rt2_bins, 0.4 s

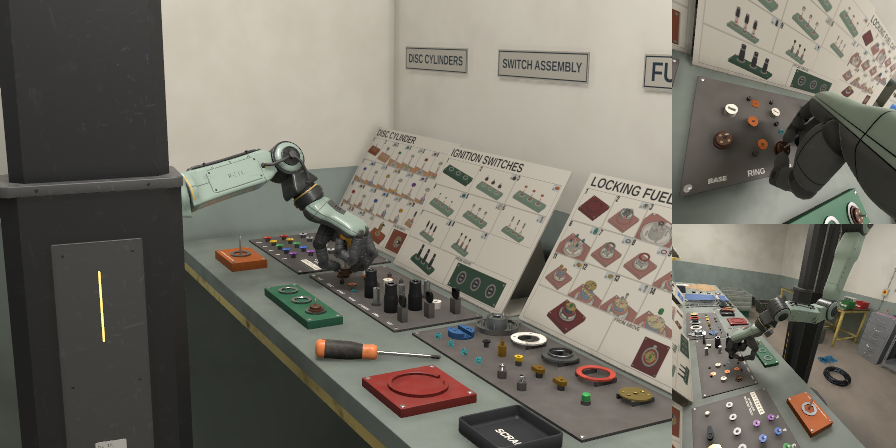R 168 -504 858, 1 0 -100, -50 -86 0, 10, tips 23 35 129, 24 75 131, 8 54 77, -14 51 68. Base. Camera -1456 63 1347, 92 -31 -22, -32 -95 -1

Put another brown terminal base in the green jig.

0 88 183 127 128 128 131 255 128 128 128 128 128 128 128 128 128 128 128 128 128 128 128
